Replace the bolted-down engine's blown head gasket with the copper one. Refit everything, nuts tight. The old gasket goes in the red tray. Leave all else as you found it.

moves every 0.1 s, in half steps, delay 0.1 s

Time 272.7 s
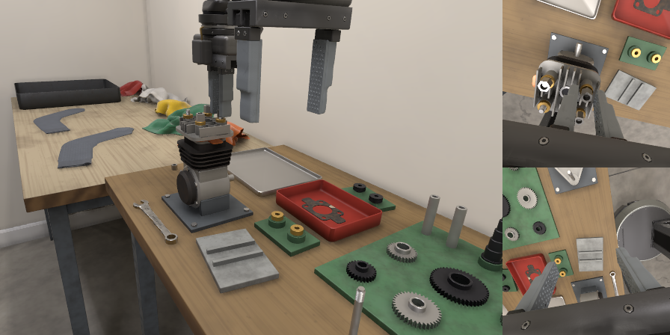C521 R512522341500600500416500446076e509436282 L491537406500600500565500424021e448448446

L500500500500380500500e499498498
L498500501500382500500e500500500
L498498501500382500500e499494498
L499500498500380500500e499496498
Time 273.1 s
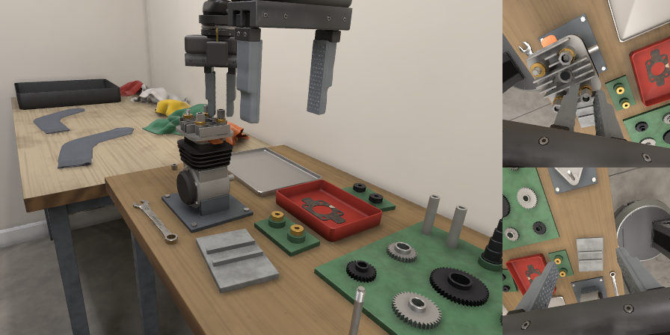C521 R512522341500600500416500446076e509436282 L491537406500600500600500502021e448448446

L500500500500380500500e499498498
L500500500500380500500e500502500
L500500500500388500500e500500500
L500500500500428500500
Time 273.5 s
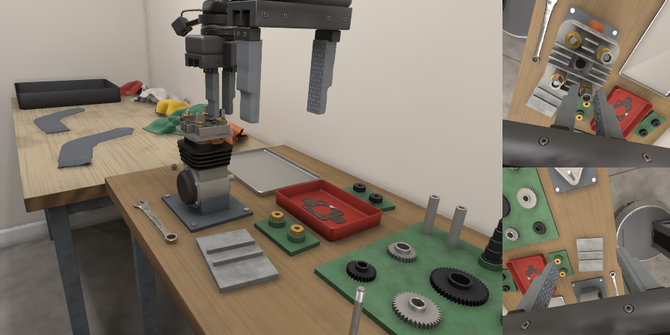C521 R512522341500600500416500446076e509436282 L491537406500600501563499578021e448448446

hold
hold
hold
L498500501500500500479
hold
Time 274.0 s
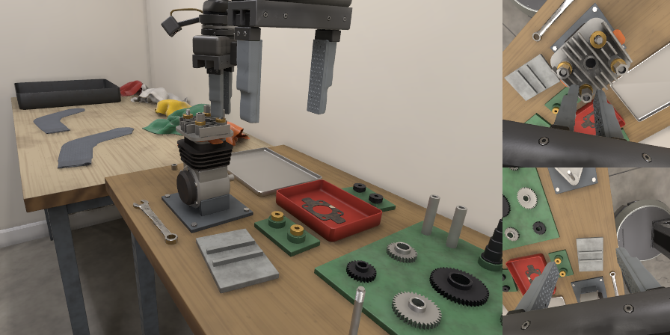C521 R512522341500600500416500446076e509436282 L491537406500600501536499593021e449448446

hold
hold
hold
hold
L500500500500526500500
